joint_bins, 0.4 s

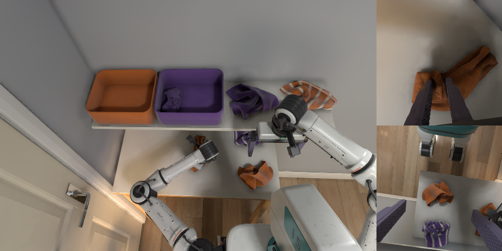R joints 155 -2 -121 61 -21 103 -128, 372 13 1115, 0 0 -100, 0 100 0, 128. L joints 76 51 -70 114 -116 107 117, 483 292 790, 26 26 -93, 86 -49 10, 26. Torso joints 188. Base. Camera -3 202 1923, 51 11 -86, 6 -99 -8

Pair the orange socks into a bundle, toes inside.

128 128 128 128 128 128 128 255 126 121 122 135 98 120 145 66 128 128 128 128
